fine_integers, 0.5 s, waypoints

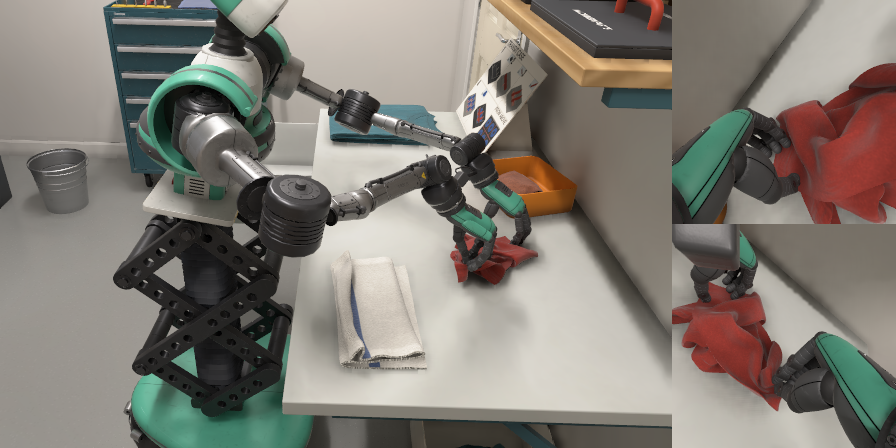R 557 -175 861, -1 1 -100, 100 4 -1, 0, tips 14 42 123, 21 50 125, 2 47 124, -13 46 122, -28 49 109. L 656 -22 816, 3 -1 -100, -91 42 -3, 35, tips 14 -22 124, 21 -72 125, 4 -72 125, -13 -73 122, -28 -75 109. Base. Camera 340 -1173 1520, -5 86 -51, 100 7 2
55715,-17525,86117,-21726,-22515,60,0,1374,4222,12319,2137,4982,12548,242,4706,12370,-1257,4637,12191,-2797,4876,10909,65610,-2208,81602,-16841,26283,-450,3473,1401,-2193,12394,2083,-7151,12530,402,-7182,12496,-1264,-7273,12193,-2763,-7460,10899,0,0,0

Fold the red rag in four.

55835,-17518,86031,-21720,-22510,97,18,2173,8066,9855,1820,2521,11226,483,3885,11878,-1259,4640,12195,-2791,4873,10910,65654,-2139,81040,-16851,26288,-433,2522,1502,-2584,12394,2083,-6450,12536,403,-6613,12497,-1265,-6417,12198,-2768,-6739,10902,7,-3,2
